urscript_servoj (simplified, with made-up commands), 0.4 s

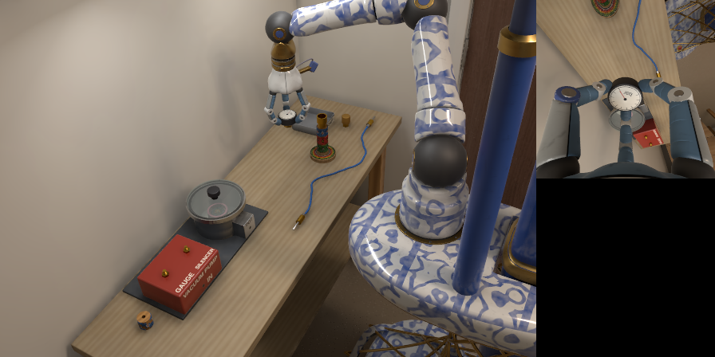R joints 69 49 83 100 -51 78 -100, 493 -122 246, 0 0 -100, -56 83 0, 43, tips 0 -30 146, 25 14 146, -26 15 146. Torso joints 566. Base. Camera -144 919 1066, 44 -63 -64, -86 -51 -9
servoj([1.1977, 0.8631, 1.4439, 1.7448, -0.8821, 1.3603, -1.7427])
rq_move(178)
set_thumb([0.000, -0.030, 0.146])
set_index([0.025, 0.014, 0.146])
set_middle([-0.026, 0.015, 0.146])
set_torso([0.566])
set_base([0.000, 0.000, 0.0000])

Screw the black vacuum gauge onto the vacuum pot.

servoj([0.9730, 0.8809, 1.4616, 1.7516, -0.8910, 1.3684, -1.7697])
rq_move(204)
set_thumb([0.000, -0.014, 0.140])
set_index([0.005, 0.002, 0.137])
set_middle([-0.006, 0.005, 0.137])
set_base([0.000, 0.000, 0.0001])
